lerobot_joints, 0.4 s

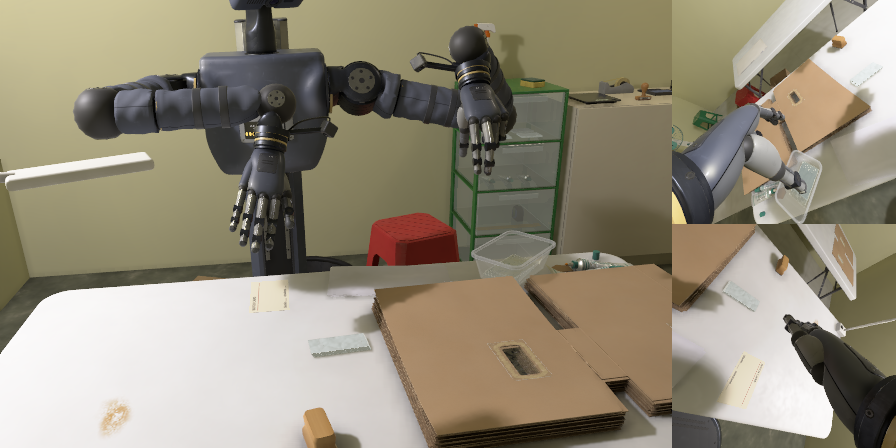R joints 95 13 -90 106 69 -103 93, 470 1 159, -19 -15 -97, 98 -13 -17, 28, tips 55 104 75, 26 140 101, 5 153 102, -17 145 98, -40 121 88. L joints 29 73 3 123 74 -95 31, 445 386 256, 0 0 -100, -100 0 0, 96, tips 15 12 123, 24 -105 124, 6 -106 125, -10 -40 66, -21 -39 60. Torso joints 579. Camera 1480 40 550, -93 8 -36, 10 99 -3
{"right_j1.pos": 94.9, "right_j2.pos": 13.3, "right_j3.pos": -89.8, "right_j4.pos": 105.6, "right_j5.pos": 68.8, "right_j6.pos": -102.5, "right_j7.pos": 92.8, "right_grip.pos": 29, "right_thumb_x.pos": 55.0, "right_thumb_y.pos": 103.7, "right_thumb_z.pos": 74.6, "right_index_x.pos": 26.1, "right_index_y.pos": 140.5, "right_index_z.pos": 100.8, "right_middle_x.pos": 4.7, "right_middle_y.pos": 152.9, "right_middle_z.pos": 101.8, "right_ring_x.pos": -17.4, "right_ring_y.pos": 144.8, "right_ring_z.pos": 97.8, "right_little_x.pos": -39.5, "right_little_y.pos": 120.9, "right_little_z.pos": 87.9, "left_j1.pos": 29.4, "left_j2.pos": 73.5, "left_j3.pos": 3.2, "left_j4.pos": 122.9, "left_j5.pos": 73.7, "left_j6.pos": -94.9, "left_j7.pos": 30.6, "left_grip.pos": 100, "left_thumb_x.pos": 15.1, "left_thumb_y.pos": 12.3, "left_thumb_z.pos": 123.0, "left_index_x.pos": 23.9, "left_index_y.pos": -105.4, "left_index_z.pos": 124.4, "left_middle_x.pos": 5.9, "left_middle_y.pos": -106.2, "left_middle_z.pos": 125.3, "left_ring_x.pos": -10.2, "left_ring_y.pos": -40.2, "left_ring_z.pos": 66.4, "left_little_x.pos": -21.4, "left_little_y.pos": -39.2, "left_little_z.pos": 59.6, "t1.pos": 578.6}

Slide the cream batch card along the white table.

{"right_j1.pos": 95.8, "right_j2.pos": 8.6, "right_j3.pos": -99.5, "right_j4.pos": 112.2, "right_j5.pos": 76.9, "right_j6.pos": -101.5, "right_j7.pos": 108.0, "right_grip.pos": 30, "right_thumb_x.pos": 55.0, "right_thumb_y.pos": 103.7, "right_thumb_z.pos": 74.7, "right_index_x.pos": 26.8, "right_index_y.pos": 142.4, "right_index_z.pos": 97.7, "right_middle_x.pos": 4.8, "right_middle_y.pos": 152.9, "right_middle_z.pos": 101.8, "right_ring_x.pos": -17.3, "right_ring_y.pos": 144.9, "right_ring_z.pos": 97.7, "right_little_x.pos": -39.7, "right_little_y.pos": 123.1, "right_little_z.pos": 85.0, "left_j1.pos": 29.4, "left_j2.pos": 73.5, "left_j3.pos": 3.2, "left_j4.pos": 122.9, "left_j5.pos": 73.7, "left_j6.pos": -94.9, "left_j7.pos": 30.6, "left_grip.pos": 100, "left_thumb_x.pos": 15.0, "left_thumb_y.pos": 12.0, "left_thumb_z.pos": 123.1, "left_index_x.pos": 23.6, "left_index_y.pos": -105.5, "left_index_z.pos": 124.3, "left_middle_x.pos": 5.5, "left_middle_y.pos": -106.2, "left_middle_z.pos": 125.3, "left_ring_x.pos": -10.2, "left_ring_y.pos": -40.2, "left_ring_z.pos": 66.3, "left_little_x.pos": -21.2, "left_little_y.pos": -39.3, "left_little_z.pos": 59.6, "t1.pos": 578.3}
